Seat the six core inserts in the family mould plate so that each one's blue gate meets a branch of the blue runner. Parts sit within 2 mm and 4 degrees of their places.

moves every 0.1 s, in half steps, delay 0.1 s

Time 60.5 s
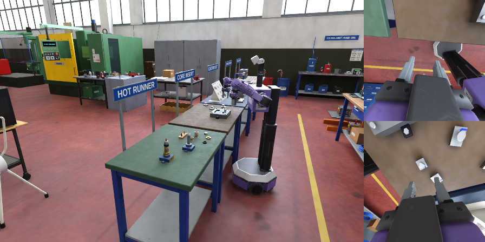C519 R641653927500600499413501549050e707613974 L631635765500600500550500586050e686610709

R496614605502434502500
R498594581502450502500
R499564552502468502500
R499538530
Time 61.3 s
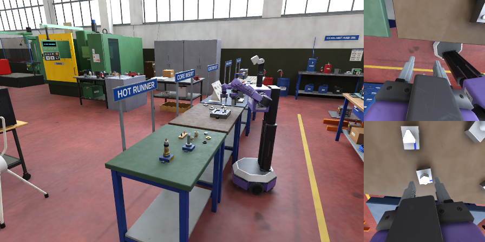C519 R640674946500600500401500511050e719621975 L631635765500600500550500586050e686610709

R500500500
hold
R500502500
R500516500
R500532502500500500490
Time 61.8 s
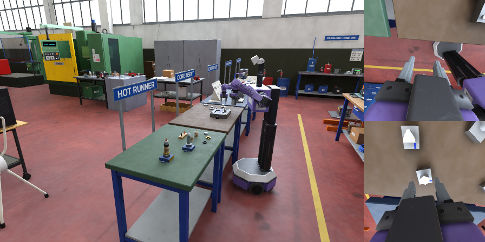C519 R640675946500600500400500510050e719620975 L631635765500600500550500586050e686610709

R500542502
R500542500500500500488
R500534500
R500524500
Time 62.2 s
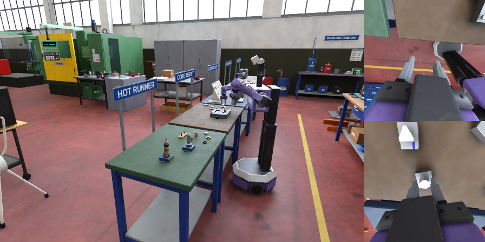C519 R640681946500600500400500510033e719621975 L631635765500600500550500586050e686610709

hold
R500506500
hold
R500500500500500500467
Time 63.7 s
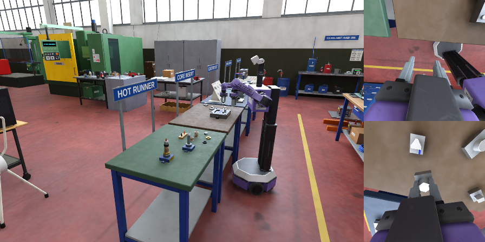C519 R638668940500600500401500486026e716619975 L631635766500600500550500586050e686610709

R452458382500366500500e394462484
R452478380500362500500e391468476
R452490378498360500500e391480470
R452494376498360502500
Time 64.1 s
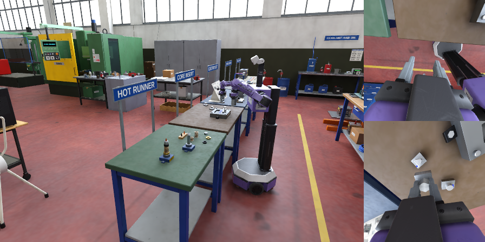C519 R631661922501600501434501425026e700612973 L631635765500600500550500586050e686610709

R452496374498358502500
R452496374498358500500
R452498374498358500500e390508438
R454498376498360500500
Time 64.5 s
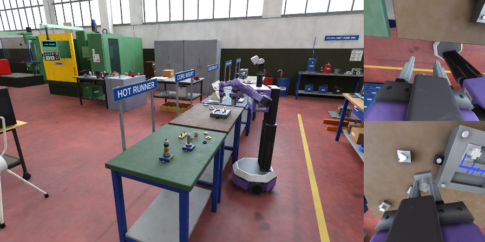C519 R623661903500600501505501400026e682610966 L631635765500600500550500586050e686610709

R454498378498364500500
R457498384498370502500
R462504399498386502500e425528429
R470512419498408502500e440534438
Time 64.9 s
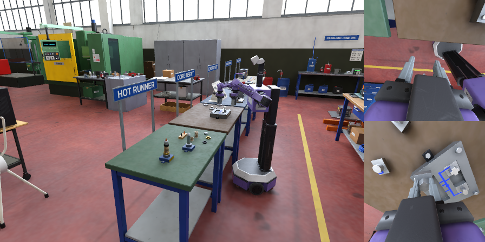C519 R616661884500600501570500429026e666612954 L631635765500600500550500586050e686610709

R478528444498436500500
R487540467498462500500
R494540484498480500500
R497530494
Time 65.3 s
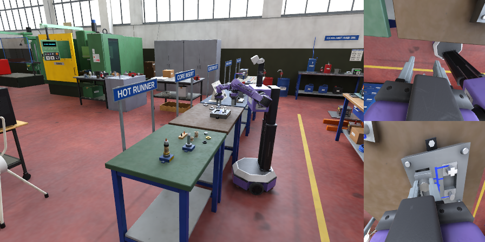C519 R613666875500600500590500457026e658617946 L631635765500600500550500586050e686610709

R500516498
hold
hold
hold
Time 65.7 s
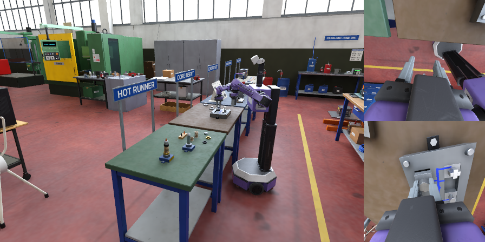C519 R612669875500600500591500460026e658620946 L631635765500600500550500586050e686610709

hold
R498500502
R498502502
R498504502
R500506500
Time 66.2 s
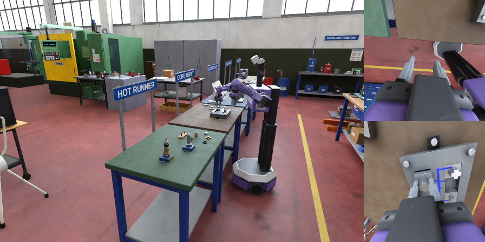C519 R612669875500600500591500460026e658620946 L631635765500600500550500586050e686610709

R500508500
R500512500
R502516502
R502518504
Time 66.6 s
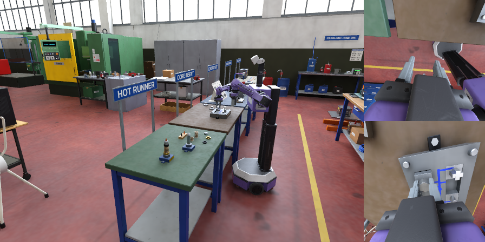C519 R612671875500600500591500460026e658621946 L631635765500600500550500586050e686610709

R502518504
R502518502
R502514502
R500510502
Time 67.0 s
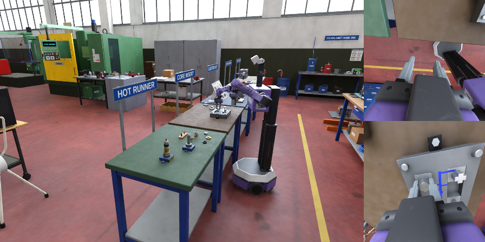C519 R612675875500600499591500459026e658623946 L631635765500600500550500586050e686610709

hold
hold
hold
hold
R500504502500500500524
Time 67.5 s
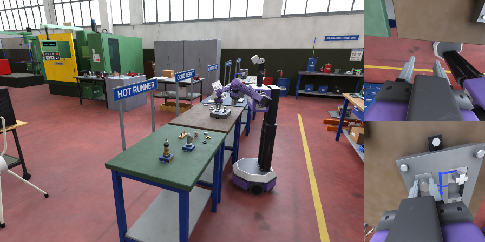C519 R612676875500600500591500459026e658623946 L631635765500600500550500586050e686610709

hold
hold
hold
hold
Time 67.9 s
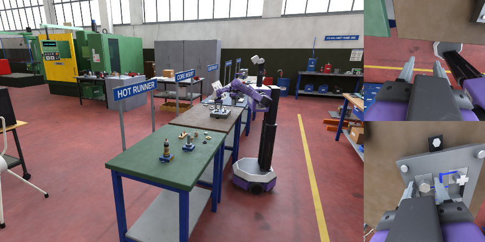C519 R612676876500600500591500459050e658624946 L631635765500600500550500586050e686610709

hold
R500474504500502500500
R497452514500504500500e503476506
R490444543500512500500e516472523
R481452576500518500500e530480537
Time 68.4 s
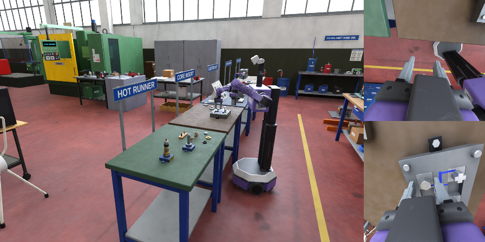C519 R612672877500600500591500458050e658622946 L631635765500600500550500586050e686610709

R474468609500528500500e545488550
R469484634500532500500e553496553
R466496646500536500500e555500553
R464500648502536500500e553502547
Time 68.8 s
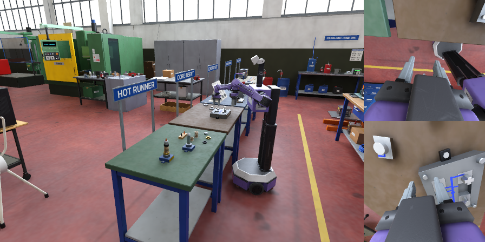C519 R608667893500600499584500446050e664620953 L631635765500600500550500586050e686610709

R466506642502534500500e546502538
R469512632502532500500e541506530
R474528609500528500500e532514523
R482540584500522500500
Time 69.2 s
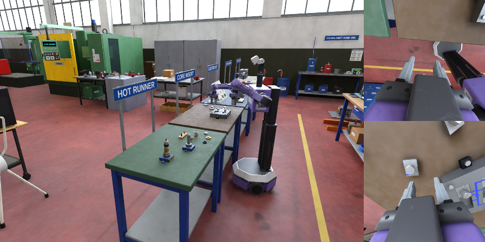C519 R602668915500600500572500431050e672620960 L631635765500600500550500586050e686610709

R489540555
R493530529
R497518512
hold
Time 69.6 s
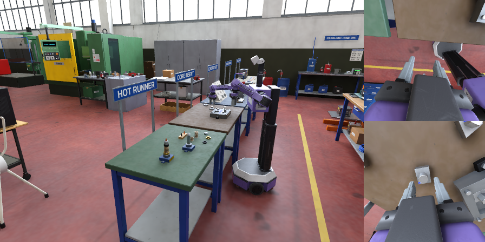C519 R600674924500600499567499426050e675622962 L631635765500600500550500586050e686610709

hold
hold
hold
R500516502500502500500
R500532502500502500493
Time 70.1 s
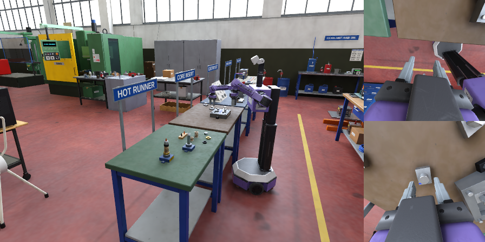C519 R600675924500600500567500426050e675623962 L631635765500600500550500586050e686610709

R500544502
R498546502500500500488
R498536500
R500524500
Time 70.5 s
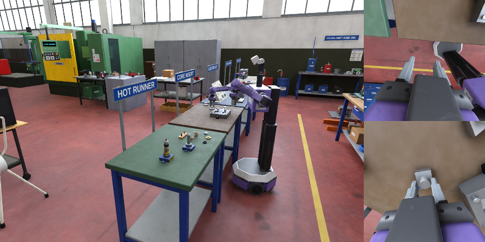C519 R600681925500600500566500425036e675625962 L631635765500600500550500586050e686610709

hold
R502506500
hold
R500502500500500500464
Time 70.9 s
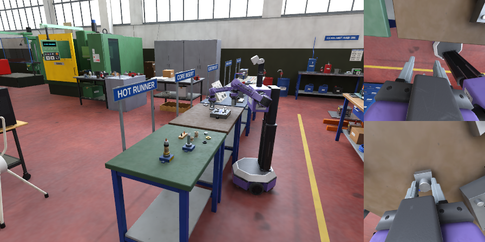C519 R600683925500600500566500425036e675626962 L631635765500600500550500586050e686610709

hold
hold
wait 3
R500460496500504500500
R501422488500514500500e494470499
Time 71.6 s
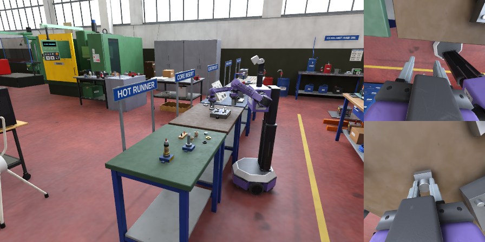C519 R600683925500600500566500425027e675626962 L631635765500600500550500586050e686610709

R501386466500540500500e483454494
R504376437502568500500e474444482 Le500500500
R503394409502598500500
R503424391502616500500
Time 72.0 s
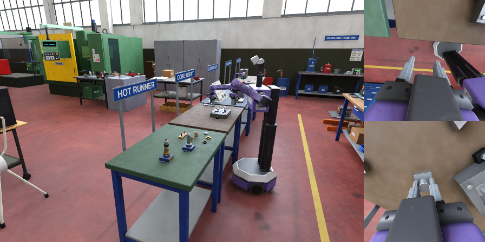C519 R600670921500600500553499415027e673620961 L631635766500600500550500586050e686610709

R505456383500628500500e456446458
R504476381500632500500e455454454
R506488381500636502500
R506492379500636502500
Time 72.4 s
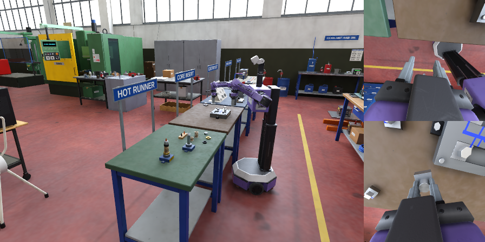C519 R600661903500600500490500400027e666611955 L631635765500600500550500586050e686610709

R506496379500636500500
R504496379500636500500e457448428
R504496381500636500500e458450420
R504496381500634500500e461450413
